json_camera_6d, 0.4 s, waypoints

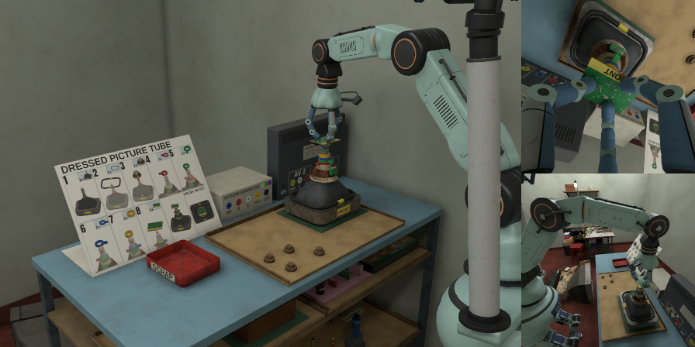R 196 -114 1617, 0 94 35, -74 24 -63, 33, tips 0 -25 145, 21 13 145, -21 12 145. Base. Camera 722, 0 -94 -35
{"arm": {"position": [0.196, -0.114, 1.617], "rotation": [0.675, 0.255, -0.692, -0.738, 0.240, -0.631], "gripper": 0.033, "thumb": [0.000, -0.025, 0.145], "index": [0.021, 0.013, 0.145], "middle": [-0.021, 0.012, 0.145]}, "base": [0.000, 0.000, 0.000]}

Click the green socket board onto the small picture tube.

{"arm": {"position": [0.196, -0.110, 1.619], "rotation": [0.675, 0.247, -0.695, -0.738, 0.235, -0.633], "gripper": 0.108, "thumb": [0.000, -0.061, 0.145], "index": [0.056, 0.032, 0.145], "middle": [-0.056, 0.033, 0.145]}, "base": [0.000, 0.000, 0.000]}
